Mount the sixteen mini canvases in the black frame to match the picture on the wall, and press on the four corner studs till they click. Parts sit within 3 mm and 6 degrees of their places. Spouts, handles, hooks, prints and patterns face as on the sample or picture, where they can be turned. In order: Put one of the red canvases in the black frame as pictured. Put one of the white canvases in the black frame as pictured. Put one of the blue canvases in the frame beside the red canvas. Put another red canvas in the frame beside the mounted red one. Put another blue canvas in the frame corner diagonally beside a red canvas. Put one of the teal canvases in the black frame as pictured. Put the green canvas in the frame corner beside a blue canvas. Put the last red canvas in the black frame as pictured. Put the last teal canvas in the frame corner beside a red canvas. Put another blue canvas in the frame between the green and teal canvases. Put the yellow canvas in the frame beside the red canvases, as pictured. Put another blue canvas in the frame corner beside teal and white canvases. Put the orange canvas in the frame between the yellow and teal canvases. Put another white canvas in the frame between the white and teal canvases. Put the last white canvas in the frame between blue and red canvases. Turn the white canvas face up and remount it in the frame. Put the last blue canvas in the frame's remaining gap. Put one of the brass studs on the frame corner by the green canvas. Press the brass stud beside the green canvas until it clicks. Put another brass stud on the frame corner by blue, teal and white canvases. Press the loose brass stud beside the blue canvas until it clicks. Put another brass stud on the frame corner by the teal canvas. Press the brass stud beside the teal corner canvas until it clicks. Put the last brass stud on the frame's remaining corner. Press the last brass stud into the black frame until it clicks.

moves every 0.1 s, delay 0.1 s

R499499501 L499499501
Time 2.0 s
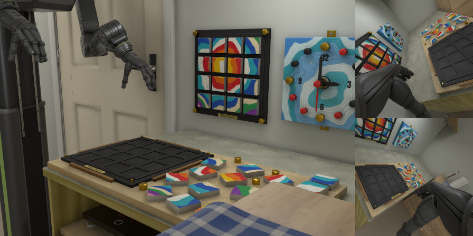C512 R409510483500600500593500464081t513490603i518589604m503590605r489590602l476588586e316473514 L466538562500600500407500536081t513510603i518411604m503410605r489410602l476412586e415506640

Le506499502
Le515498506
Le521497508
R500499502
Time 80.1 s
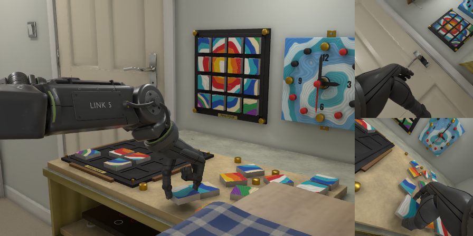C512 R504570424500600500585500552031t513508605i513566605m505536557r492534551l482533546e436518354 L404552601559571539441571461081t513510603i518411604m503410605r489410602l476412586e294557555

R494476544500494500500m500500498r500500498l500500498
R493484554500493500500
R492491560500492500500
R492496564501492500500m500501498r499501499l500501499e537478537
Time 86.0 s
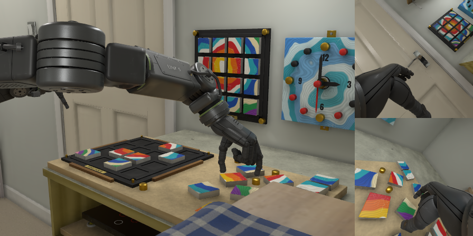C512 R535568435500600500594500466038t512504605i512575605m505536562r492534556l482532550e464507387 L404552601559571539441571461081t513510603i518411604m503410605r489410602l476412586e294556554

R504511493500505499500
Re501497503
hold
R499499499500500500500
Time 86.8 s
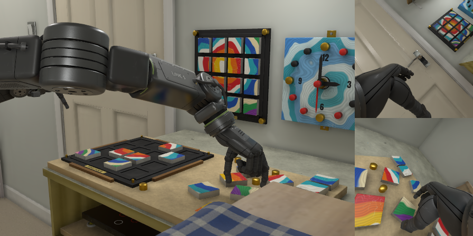C512 R536571434500600500592500462038t512504605i512575605m505536562r492534556l482532550e464506388 L404552601559571539441571461081t513510603i518411604m503410605r489410602l476412586e294556554

R499513501
R500512500t500502500i500496500
R500509500t500504500i500494500
Ri500494500
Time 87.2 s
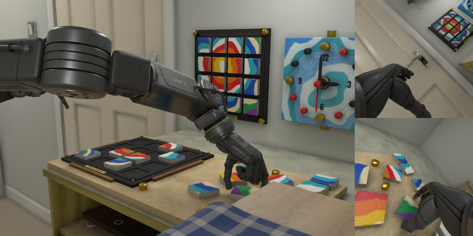C512 R536575434500600500592500462035t512506605i512571605m505536562r492534556l482532550e465508389 L404552601559571539441571461081t513510603i518411604m503410605r489410602l476412586e294556554

R499502500t500504500i500494500
Ri500495500
Rt501500500i500498500
Rt501505500i501494500m500500499r500500499l500501499
Rt501510499i501489499m500500497r500500497l501500498
Rt500512499i501488499l501500498
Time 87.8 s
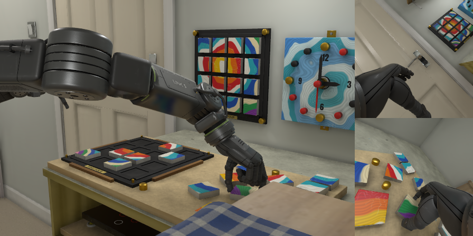C512 R536576434500600500592500462031t513509605i513567605m505536561r492534554l482533549e465508389 L404552601559571539441571461081t513510603i518411604m503410605r489410602l476412586e294556554

Rt500513499i501487499m500500497l501500498
Ri501486498m500500497r500500498l501500498
Rr500500498l501500498
R498500500m500500497r500500498l500500498
hold
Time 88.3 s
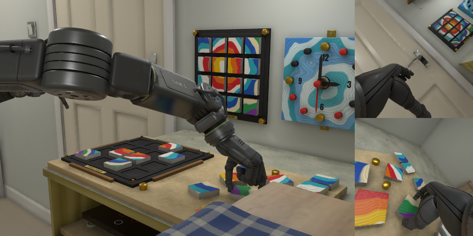C512 R536576434500600500592500462030t512509605i512566605m505536557r492534551l483533546e465508389 L404552601559571539441571461081t513510603i518411604m503410605r489410602l476412586e294556554

Rm500500498r500500498l500500498
hold
Rm500501498r500501498l500501498
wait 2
R499490500
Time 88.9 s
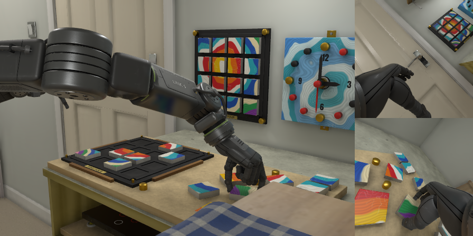C512 R536576434500600500592500462030t512509605i512566605m505537553r492534548l482534543e465508389 L404552601559571539441571461081t513510603i518411604m503410605r489410602l476412586e294556554

R498480500500499500500r499501499l500501500
R492470503500495500500
R483466508500490500500
R470470514500483500500
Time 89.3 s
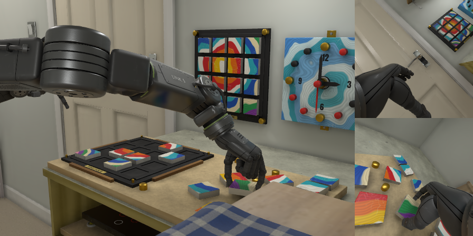C512 R535570435500600500593500464031t512509605i512566605m505537553r491535548l482535543e463506386 L404552601559571539441571461081t513510603i518411604m503410605r489410602l476412586e294556554

R459476520500477500500
R449485525500471500500
R443492528500467500500
R439496530500465500500e486501479
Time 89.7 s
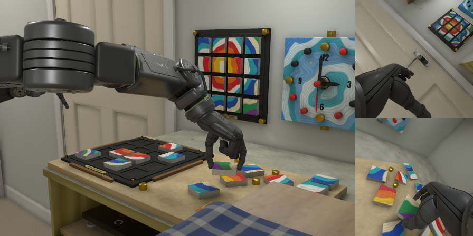C512 R522563441500600500599500488031t512509605i512566605m505537553r491535548l482535543e459506378 L404552601559571539441571461081t513510603i518411604m503410605r489410602l476412586e294556554

R437498531500465501500
R437499531501464501500
R436500531501464501500
R437500531501463501500
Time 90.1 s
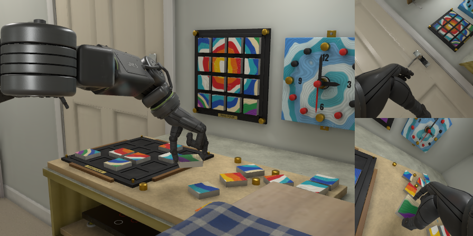C512 R503562451501600499596499526031t512509605i512566605m505537553r491535548l482535543e455507373 L404552601559571539441571461081t513510603i518411604m503410605r489410602l476412586e294556554

R437501530500464501500
R442504528500467501500
R449509525500471501500
R461516519500477501500e504500504
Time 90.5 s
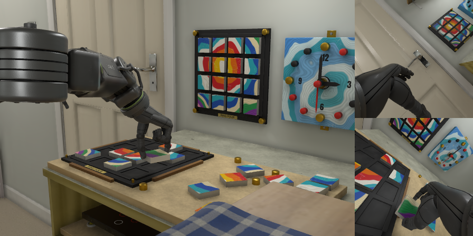C512 R484563460501600499580500560031t512509605i512566605m505537553r491535548l482535543e455508372 L404552601559571539441571461081t513510603i518411604m503410605r489410602l476412586e294556554

R472520513501484501500
R483516508501490501500
hold
hold
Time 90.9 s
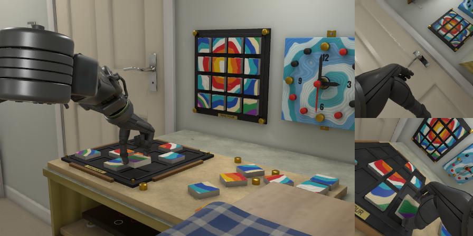C512 R476568464500600500568500573031t512509605i512566605m505537553r491535548l482535543e456508373 L404552601559571539441571461081t513510603i518411604m503410605r489410602l476412586e294556554

hold
hold
R499500499
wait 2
R500507499
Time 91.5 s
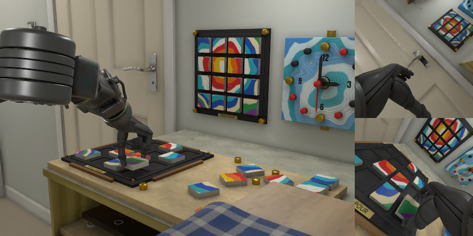C512 R475569464500600500567500574031t512509605i512566605m505537553r491535548l482535543e456508373 L404552601559571539441571461081t513510603i518411604m503410605r489410602l476412586e294556554

R500514500500499500500
R500515500
R500512500t499510499i501490499r500501499
Rt500503500i501497500r500500499
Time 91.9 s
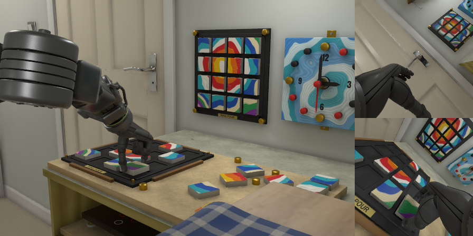C512 R475573464500600500567500574031t512509605i512566605m505537553r491536547l482535543e456509374 L404552601559571539441571461081t513510603i518411604m503410605r489410602l476412586e294556554

R499503499t500499500i500501500r500499500
R499501499t501499500i500501500
Rt501498500i500502500
Rt500498500i500502500r500501500
Rt500497500i500504500
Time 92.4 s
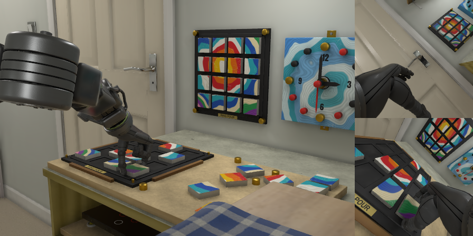C512 R475574464500600500567500575034t512506605i512568605m505537553r491535548l482535543e456510374 L404552601559571539441571461081t513510603i518411604m503410605r489410602l476412586e294556554

Rt500499500
Ri500504500
hold
Ri500503500
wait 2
R500491500
R501481499i499502500
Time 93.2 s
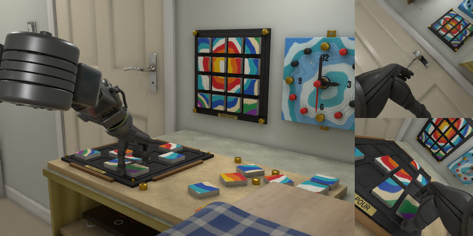C512 R475574464500600500567500574037t512505605i512572605m505537553r491536548l482535543e456509374 L404552601559571539441571461081t513510603i518411604m503410605r489410602l476412586e294556554

R505474493i500501500m500499503r500500501l500500501
R511474484t500499500i500501500m500500505r500500503
R521478472500502500500m500500505r500499503l500498504
R530483461m500500505r500497504l500499503
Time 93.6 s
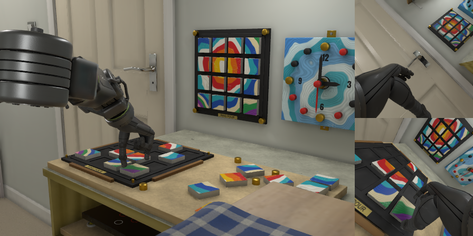C512 R477567462500600500567500574038t512504605i512574605m505537557r491535550l482535544e453509369 L404552601559571539441571461081t513510603i518411604m503410605r489410602l476412586e294556554

R537490452500503500500m500500504r500498503
R542495446500503500500m500500503r500499503l501500501
R544498444500503499500m500500502l501500501
R545499442500504499500l500500501
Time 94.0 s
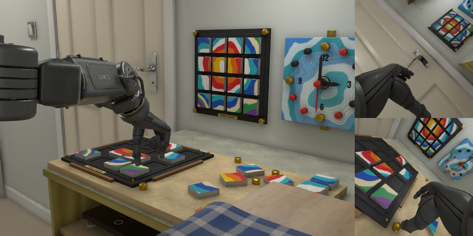C512 R489563447499600500569500572039t512504605i512574605m505537561r492533553l482533547e444512360 L404552601559571539441571461081t513510603i518411604m503410605r489410602l476412586e294556554

R545499442r500500501l500500501
R545499441500504499500r500501501l500500501
R545499441499504500500l500500501
R545499442499504500500
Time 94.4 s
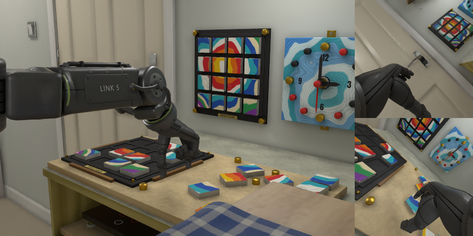C512 R504563429500600501572500570039t512504605i512574605m505537562r492533555l482533549e439514356 L404552601559571539441571461081t513510603i518411604m503410605r489410602l476412586e294556554

R545499442499503499500r500500501
R545500443500503499500l501500501
R541504447500503499500
R536509454499503499500
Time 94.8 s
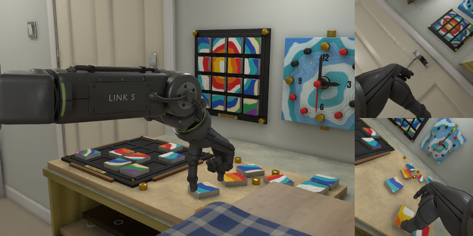C512 R519564411499600500574500567039t512504605i512574605m505537562r492534556l482533550e440514357 L404552601559571539441571461081t513510603i518411604m503410605r489410602l476412586e294556554

R527517465
R519521475499502499500
R511518485
hold
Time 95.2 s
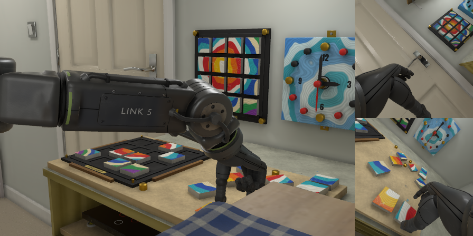C512 R528569400500600500576500565039t512504605i512574605m505537562r492534556l482533550e443513359 L404552601559571539441571461081t513510603i518411604m503410605r489410602l476412586e294556554

hold
hold
hold
hold
hold
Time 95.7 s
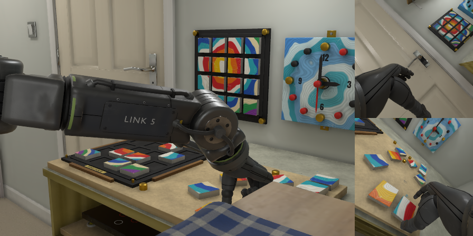C512 R529571399500600500576500565039t512504605i512574605m505537562r492534556l482533550e443513359 L404552601559571539441571461081t513510603i518411604m503410605r489410602l476412586e294556554

R499499501
hold
hold
R499499501
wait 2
R499505501
R498511501
R498513501
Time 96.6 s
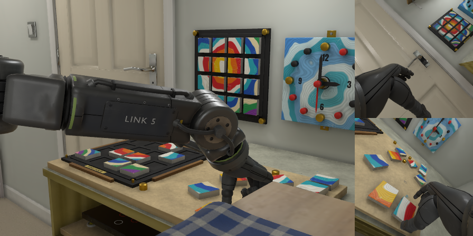C512 R529571399500600500576500565039t512504605i512574605m505537562r492534556l482533550e443513360 L404552601559571539441571461081t513510603i518411604m503410605r489410602l476412586e294556554

R499512501t500502500i500497500
R499509500t500504500i500495500
R499505500t500504500i500495500
Rt500504500i500495500
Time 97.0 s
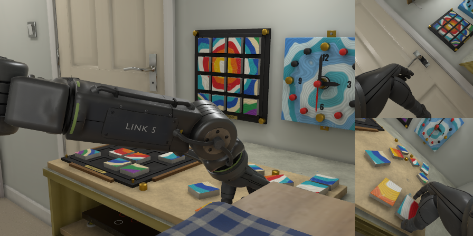C512 R529575400500600500576500565035t512506605i512570605m505537562r492534556l482533550e444514360 L404552601559571539441571461081t513510603i518411604m503410605r489410602l476412586e294556554

Rt500504500i500495500
R499500500t500499500i500499500
Rt501504500i501495500r500500499
Rt501509499i502491499m500500498r500500497l500500498
Rt501512499i502488499m500500497
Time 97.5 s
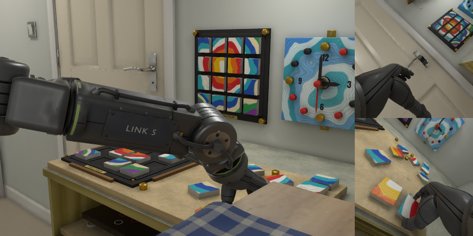C512 R529576400500600500576500565032t513508605i512568605m505537562r492534555l482533550e444514360 L404552601559571539441571461081t513510603i518411604m503410605r489410602l476412586e294556554

R499498500
R499490500t501513499i501487498m500500497r500500498l501500498
R498480501r500500498
R494470508m500500497r500500498l500500498
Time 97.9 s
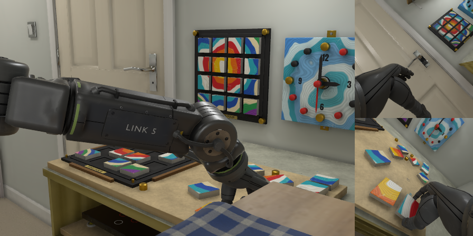C512 R529574400500600500576500565030t513509604i513566605m505537558r492534552l483533547e444514360 L404552601559571539441571461081t513510603i518411604m503410605r489410602l476412586e294556554

R489466518
R481469533500499500500t501514499m500500497r500500498l500500498
R475475545
R469484556500498500500
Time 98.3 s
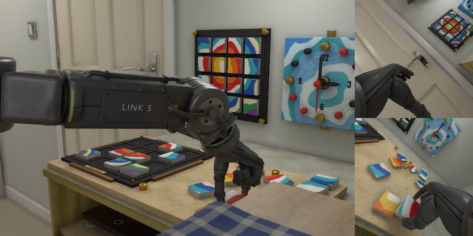C512 R524564408500600500576500565030t513509605i513566605m505537555r492533550l482534545e442513358 L404552601559571539441571461081t513510603i518411604m503410605r489410602l476412586e294556554

R465491562500498500500t501513499m500501498r500501498l500501498
R462496566
R461498568501498500500
R461499568501497500500
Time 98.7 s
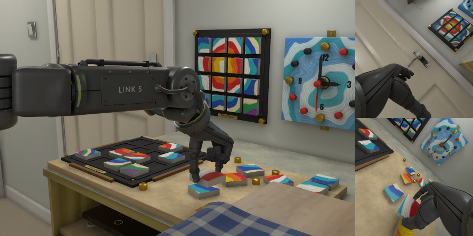C512 R513562428500600499575500567031t513509605i513566605m505538553r492534548l482534543e443513360 L404552601559571539441571461081t513510603i518411604m503410605r489410602l476412586e294556554

R461499568r500501499l500501500
R461500568e525492524 Le500500500
R461499568501498500500e528490530
R462499567501498500500
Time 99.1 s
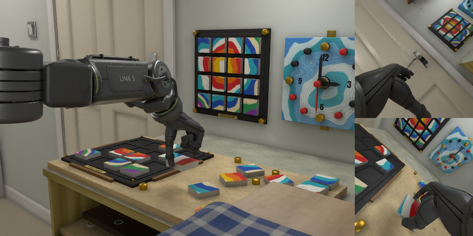C512 R501562450500600499573500568031t513509605i513566605m505538553r492535547l482535543e451511367 L404552601559571539441571461081t513510603i518411604m503410605r489410602l476412586e294556554

R462499567
R461499567500498500500
R461499568500497500500
R461499568e530490557
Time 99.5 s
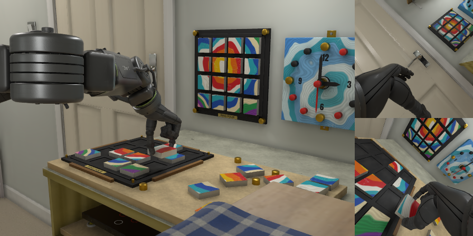C512 R489562471501600499571500570031t513509605i513566605m505538553r492535547l482535543e461508381 L404552601559571539441571461081t513510603i518411604m503410605r489410602l476412586e294556554

R461500568501498501500e527490563
R461499567501498500500
R462499567501498500500
R461499567501498500500
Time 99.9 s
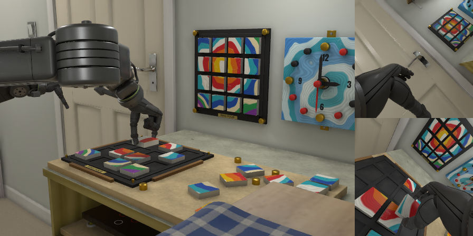C512 R477562493500600499570500572031t513509605i513566605m505538553r492535547l482535543e469505402 L404552601559571539441571461081t513510603i518411604m503410605r489410602l476412586e294556554

R462500567501498500500e508498575
R464504561501498500500e503501570
R469509553501498500500e499504561
R476515540
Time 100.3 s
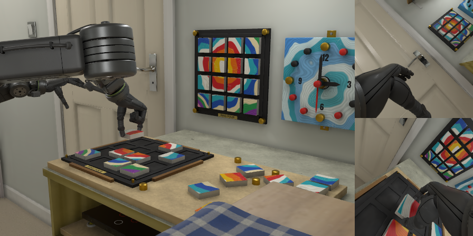C512 R466563513500600499568500573031t513509605i513566605m505538553r492535547l482535543e471505424 L404552601559571539441571461081t513510603i518411604m503410605r489410602l476412586e294556554

R483519528
R490515516
R495509507
hold
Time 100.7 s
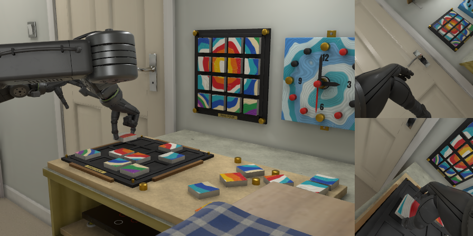C512 R461568520500600500568500573031t513509605i513566605m505538553r492535547l482535543e470508432 L404552601559571539441571461081t513510603i518411604m503410605r489410602l476412586e294556554

hold
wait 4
R501499497
hold
hold
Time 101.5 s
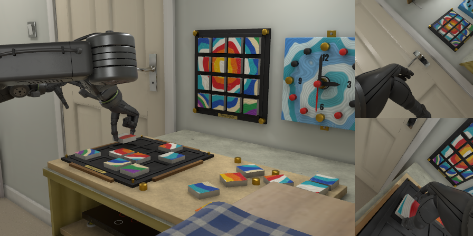C512 R461569520500600500568500573031t513509605i513566605m505538553r492535547l482535543e470509432 L404552601559571539441571461081t513510603i518411604m503410605r489410602l476412586e294556554

Rt502514499r499501500
hold
hold
R499507498500499500500
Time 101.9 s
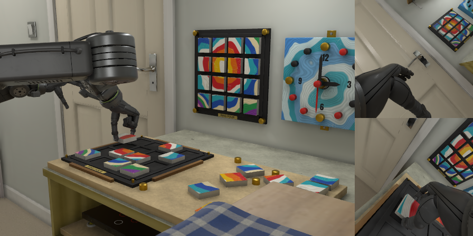C512 R462569520500600500568500573031t514509605i513566605m505538553r491536547l482535543e470509432 L404552601559571539441571461081t513510603i518411604m503410605r489410602l476412586e294556554

R498513498
R499515498
R499513498t500510499i500491499
Rt500503500i500497500
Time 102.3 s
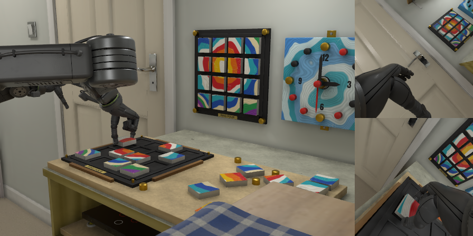C512 R461572520500600500567500574031t514509605i513567605m505538553r491536547l482535543e470511432 L404552601559571539441571461081t513510603i518411604m503410605r489410602l476412586e294556554

Rt500499500i500501500
R500501499t500499500
Rt500498500i500501500
Rt500497500i500502500
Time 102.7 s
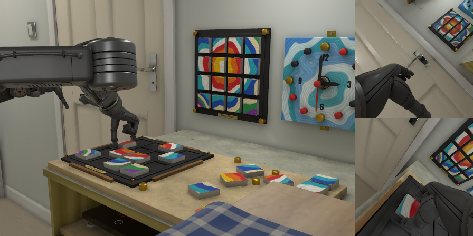C512 R461574520500600500567500574034t514507605i513568605m505538553r491536547l482535543e470512432 L404552601559571539441571461081t513510603i518411604m503410605r489410602l476412586e294556554

Rt500497500i500503500
Rt500498500i500504500
hold
Ri501503500
hold
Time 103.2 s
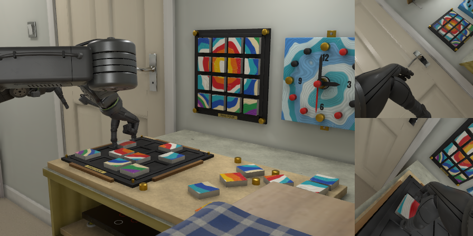C512 R461574520500600500567500574038t514504605i513573605m505538553r491536547l482535543e470512432 L404552601559571539441571461081t513510603i518411604m503410605r489410602l476412586e294556554

Rt500501500
Rm500499502r500500501l500500501
Ri499499500m500499504r500498502
hold
R500498499r500500502l500500501
R499490499
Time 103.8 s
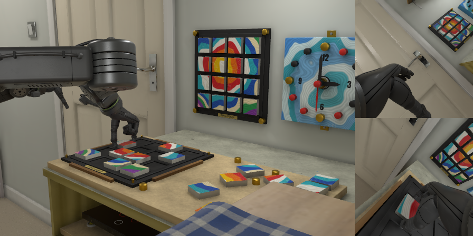C512 R461574520500600500567500574037t514505605i513573605m505537556r491534549l481535544e470512432 L404552601559571539441571461081t513510603i518411604m503410605r489410602l476412586e294556554

R499480499m500500501r500500501l500500501
R499468499t499501500m500500503r500499502l501498503e500479496
R500462498m500500504r500499504
R500469498m500500504l500499502
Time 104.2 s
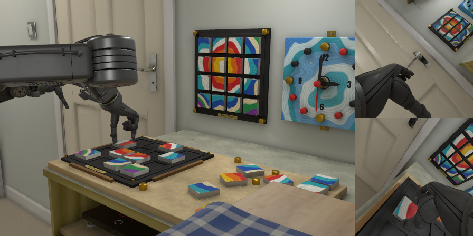C512 R461568520500600500567500574036t514506605i513572605m505537559r491534551l482534546e470507432 L404552601559571539441571461081t513510603i518411604m503410605r489410602l476412586e294556554

Rl501499502
Rr500500502l501499502
Rm500500501
Rl500500501
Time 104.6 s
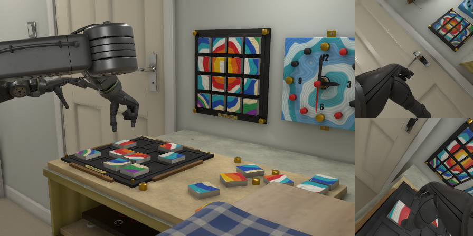C512 R461562520500600500567500574036t513506605i513572605m505537562r491534555l482533549e470504431 L404552601559571539441571461081t513510603i518411604m503410605r489410602l476412586e294556554

Rl500500501
R499499499
B501493506
B502480516
B504465526
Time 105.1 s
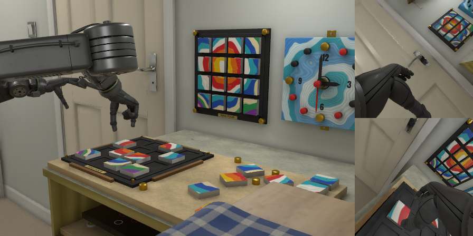C512 R461561521500600500566500575036t513506605i513572605m505537562r491534555l482533550e472504431 L403552601559571539441571460081t513510603i518411604m503410605r489410602l476412586e295556550

B506454534
B507446540
B508442544
B508442544
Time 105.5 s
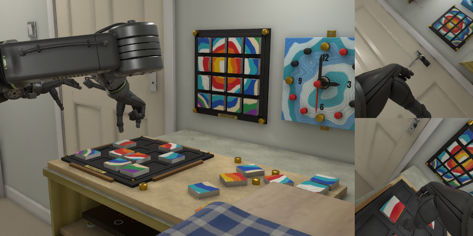C512 R468561515500600500558500582036t513506605i513572605m505537562r491534555l482533550e489504428 L401552589554571546446571455081t513510603i518411604m503410605r489410602l476412586e299556526

B507446541
B506454535
B504465527
B502478517
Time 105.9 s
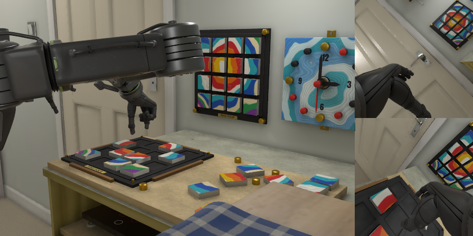C512 R475561512500600500548500588036t513506605i513572605m505537562r491534555l482533550e505504428 L400552577548571552451571449081t513510603i518411604m503410605r489410602l476412586e305556504

hold
hold
hold
hold
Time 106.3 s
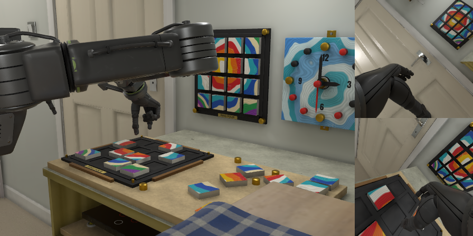C512 R475561512500600500546500589036t513506605i513572605m505537562r491534555l482533550e506504428 L399552575547571552453571447081t513510603i518411604m503410605r489410602l476412586e305556502

hold
hold
hold
hold
